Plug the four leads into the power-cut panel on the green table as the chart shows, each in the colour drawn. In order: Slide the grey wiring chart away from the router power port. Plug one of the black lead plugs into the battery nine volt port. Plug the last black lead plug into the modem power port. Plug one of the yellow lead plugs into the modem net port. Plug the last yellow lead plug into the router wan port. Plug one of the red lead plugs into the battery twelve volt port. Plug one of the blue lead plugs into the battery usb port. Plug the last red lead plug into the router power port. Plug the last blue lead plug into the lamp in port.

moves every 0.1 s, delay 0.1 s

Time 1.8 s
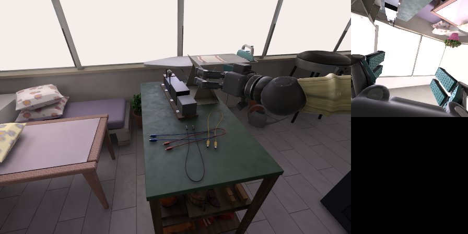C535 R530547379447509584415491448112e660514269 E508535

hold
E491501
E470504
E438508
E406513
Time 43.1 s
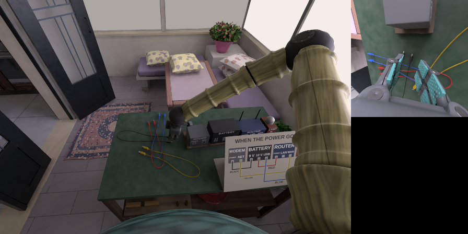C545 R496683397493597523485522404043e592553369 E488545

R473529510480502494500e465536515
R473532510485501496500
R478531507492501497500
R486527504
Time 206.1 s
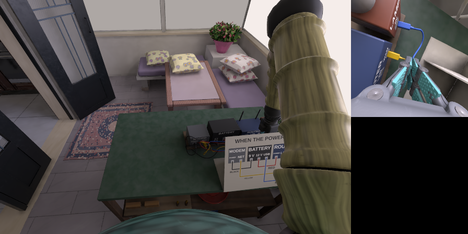C545 R633691394515599493521490403003e575529366 E488545

R493502499
R489502498501500499500
R486501498
R489500498500500500500
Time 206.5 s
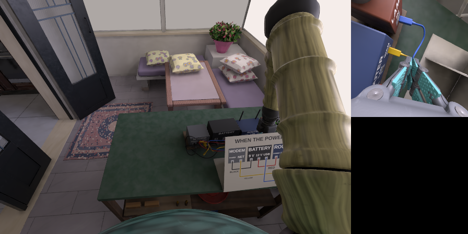C545 R629692393516599494521491403003e572529367 E488545

R494500499500500500513
hold
R499500500
hold
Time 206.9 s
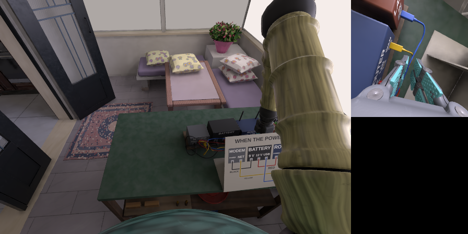C545 R627692393516599494521491403016e571528367 E488545

hold
hold
R500498500
R501494500500500501500
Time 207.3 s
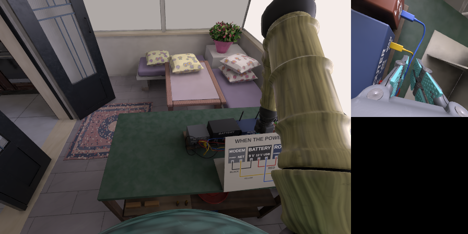C545 R627692393516599494521491403016e571528367 E488545

R502488501500500501503
R505481503499498502500
R509475505497495503505
R514473509494487505500
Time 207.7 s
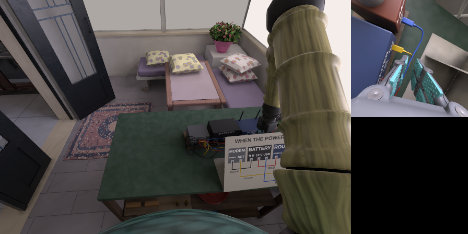C545 R630684395513599493524490404024e573523364 E488545

R519474513491476507500
R521481512492467507500
R520490508494462508504
R518496505496460508500
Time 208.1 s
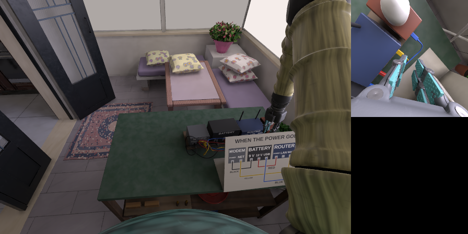C545 R637677399507599486561485422027e581520361 E488545

R517497505498459508500
R518499505499459508500
R518500505499459507504
R519507503501463506500
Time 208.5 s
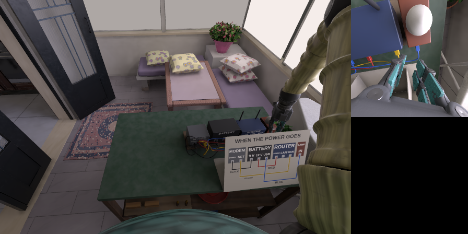C545 R646676401503599486598494481032e605520352 E488545

R520515503504470505500
R515520501506481503500
R508521501506490502500
R502517500504496501500
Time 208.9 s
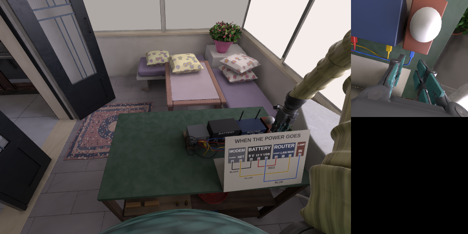C545 R652685402501600494599500513032e620526347 E488545

R499511500503499500500
R498505499
hold
R499499499
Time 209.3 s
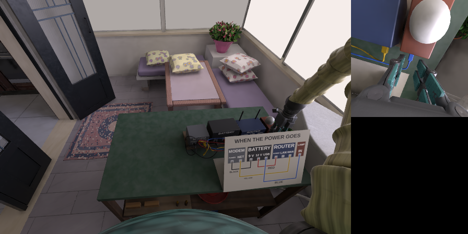C545 R652688402501600497599500515032e621528347 E488545

hold
hold
hold
hold
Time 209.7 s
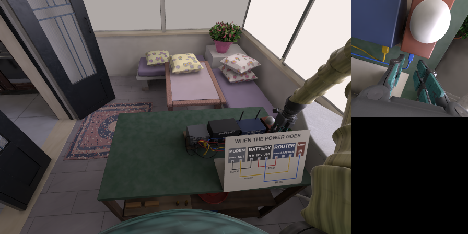C545 R653688402501600497599500514032e622529347 E488545

hold
hold
hold
R499503500501500500497
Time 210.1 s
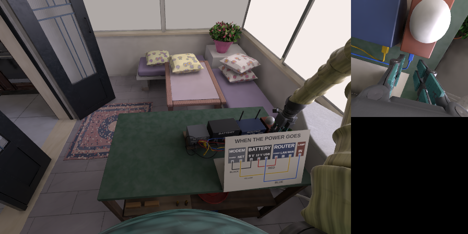C545 R653688402501600497599500514032e622529347 E488545

R499508501502500500500
R498511502502500500494
R498512502502500500496
R498511501502500500500
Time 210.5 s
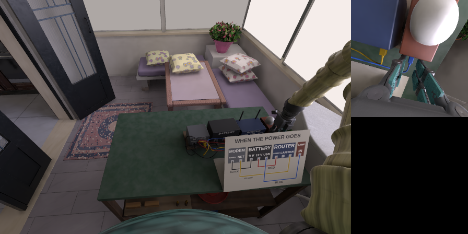C545 R652693403501600499599499514025e623532348 E488545

R499510500
R499508499
R499505500
R499502500
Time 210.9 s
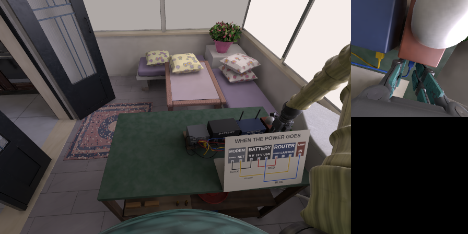C545 R652697403501600500599499514025e623535348 E488545

hold
R499499499500500500475
hold
R500499500
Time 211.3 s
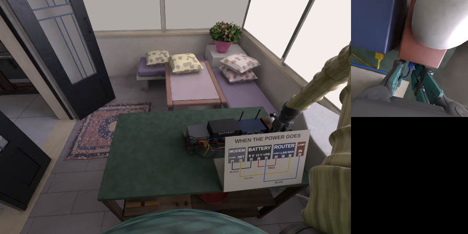C545 R652697403501600500599499514012e623535348 E488545

hold
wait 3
R498499501
R498499502
R498499503
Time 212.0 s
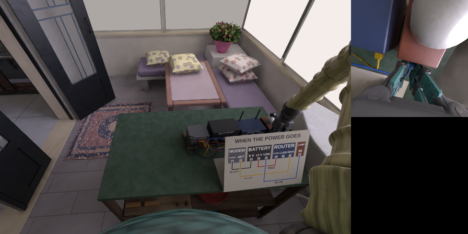C545 R652697403501600500599499514012e623535349 E488545

R498499504
hold
R498499504
hold
hold
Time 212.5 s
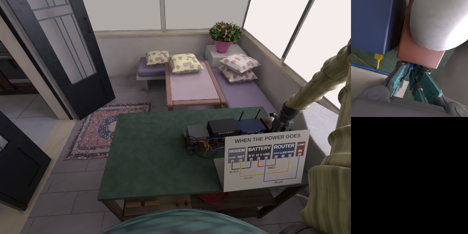C545 R652697404501600499599499514012e623536349 E488545

hold
R498499504
R498499505
R498499505
R498499505
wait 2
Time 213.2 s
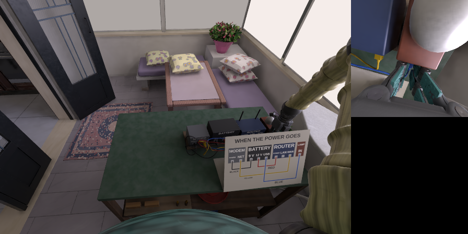C545 R652697404501600499599499514012e623536350 E488545

R498499503
R499499501
R499499499
R499499498
hold
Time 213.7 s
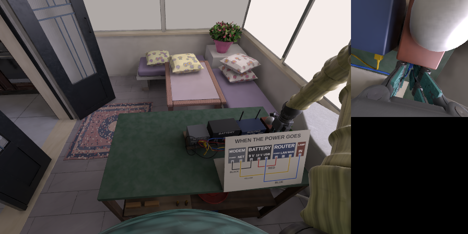C545 R652697403501600500599499514012e623535348 E488545

R498499498
hold
hold
R499499497
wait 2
R498499499
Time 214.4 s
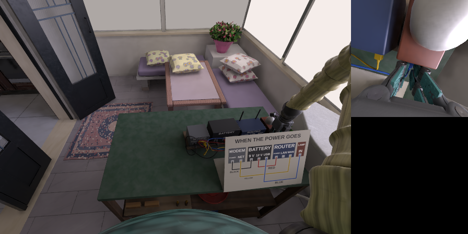C545 R652697403501600501599499514012e624535348 E488545

R498499500500500500514
hold
hold
hold
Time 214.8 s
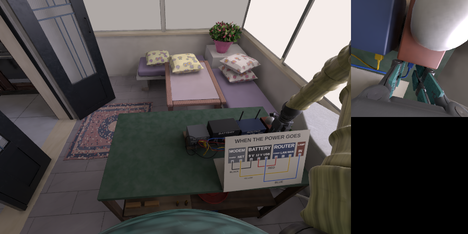C545 R652697404501600501599499514026e624535349 E488545

R500498500
R500493499
R499487498500499501500
R497482497499499501500
R494479496498500500503
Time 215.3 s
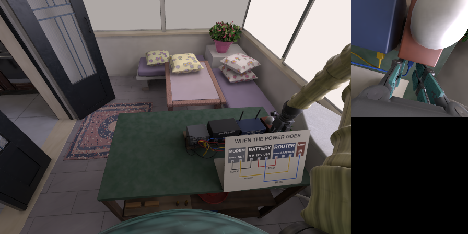C545 R652693403500600501599500515026e624531347 E488545

R484481495498500499500
R474486494497500500500
R469493494498500500500
R469501495500500500500
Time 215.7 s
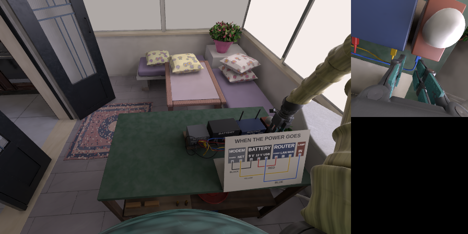C545 R646687401500600498599501515029e619525347 E488545

R476512497502500500500
R484519499502500501500
R492520500502500501500
R497517500
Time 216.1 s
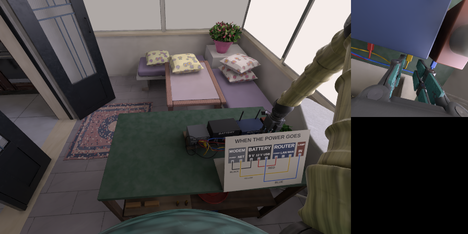C545 R635692400500600500599500515029e614527351 E488545

R498511500
R498506500
R499502500
R500500500
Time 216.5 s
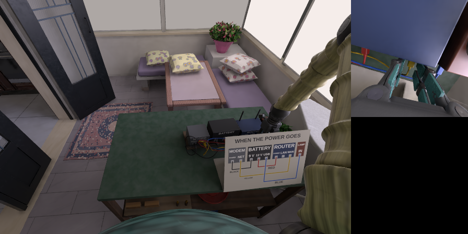C545 R635697400500600500599500515029e615530352 E488545

R500500500500500500471
hold
hold
hold
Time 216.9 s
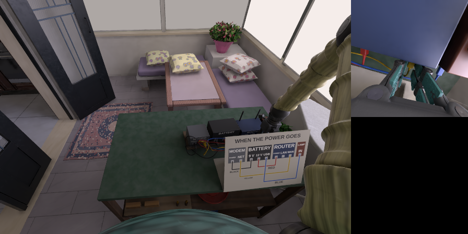C545 R635697400500600500599500515014e614531352 E488545

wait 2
R499499501
R499499502
R499499503
R499499504
R498499505
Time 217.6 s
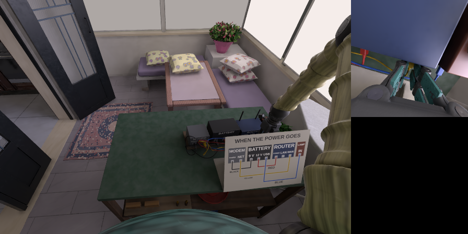C545 R635697401500600500599501515014e614531353 E488545

R498499506
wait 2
R499499506
hold
R499499504
R499499502
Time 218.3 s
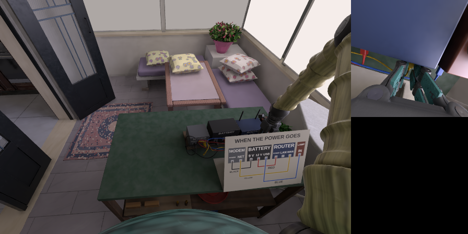C545 R635697401500600499599501515014e614531353 E488545

R499499500
R499499499
hold
hold
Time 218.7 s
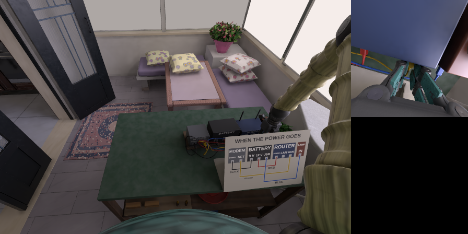C545 R635697400500600500599500515014e614531352 E488545

hold
hold
hold
R499499500500500500515
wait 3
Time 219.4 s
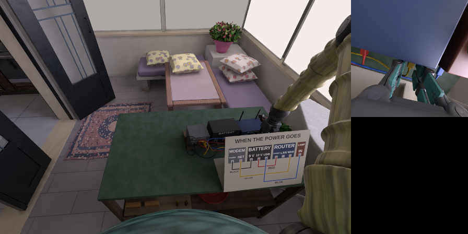C545 R635697401500600500599500514029e614531352 E488545

R500498499
hold
R499493500
R499487500
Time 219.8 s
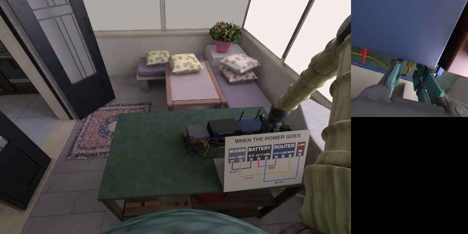C545 R635697400500600500599500515029e614530352 E488545

R499478499499500500500
R499469498498500499500
R497459498497500499508
R494452498495500499500
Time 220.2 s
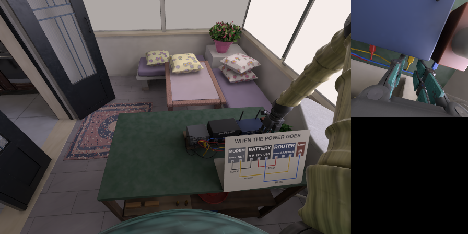C545 R634686400500600498599500515029e611519348 E488545

R486449497495500499516
R476450496497500499500
R467455495499500499509
R458461496500500500500
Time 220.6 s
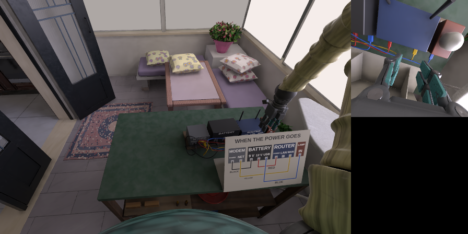C545 R627664399501600494599500515051e600502343 E488545

R452468495501500501507
R448476494502500501500
R449483494502500501504
R453489495502500501500
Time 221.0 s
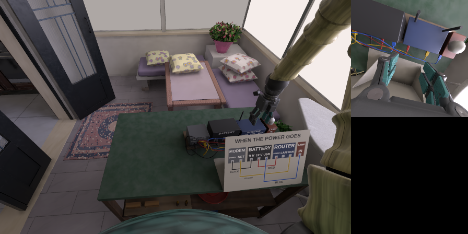C545 R606652397501600497599500515066e586489339 E488545

R460493496
R468495496501500501500
R477497497501500501503
R485498498501500500500
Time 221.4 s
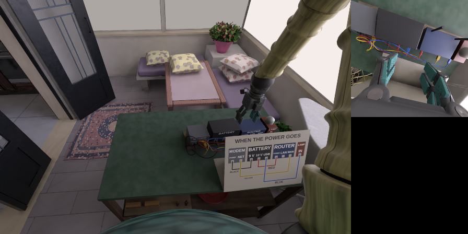C545 R591648395500600499599500515067e578486338 E488545

R492499500
hold
R499500499
hold
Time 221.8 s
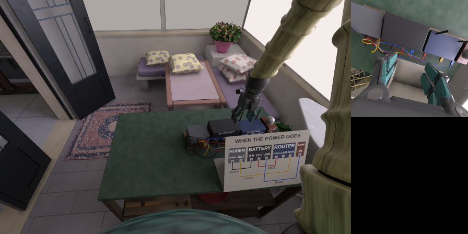C545 R587648395501600500599499514070e575485338 E488545

hold
hold
hold
hold
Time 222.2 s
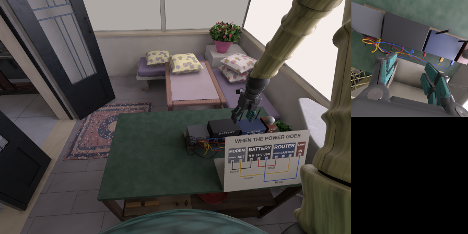C545 R587648395500600500599500515070e575485338 E488545

hold
hold
hold
hold
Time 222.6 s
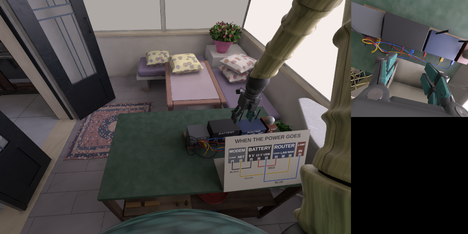C545 R587648395500600500599500515070e575485337 E488545

hold
hold
hold
hold
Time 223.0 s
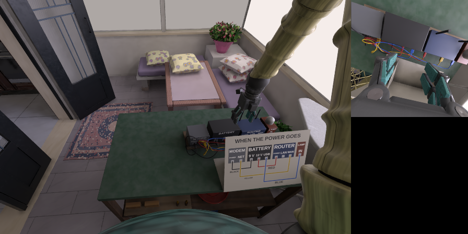C545 R587648395500600500599500515070e575485338 E488545

done
